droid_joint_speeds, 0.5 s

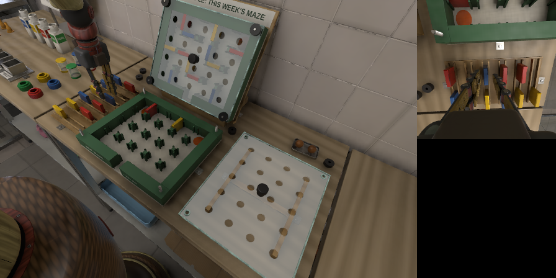R joints -44 33 30 81 1 37 126, 474 434 929, -2 -1 -100, -99 -13 2, 32. Torso joints 332. Base. Camera 220 -294 1453, 51 41 -76, 67 -74 5

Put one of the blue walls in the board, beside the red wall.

[0.00, 0.02, 0.01, -0.01, -0.01, -0.03, 0.01, 0.76, 0.000, 0.000, 0.000, 0.000]
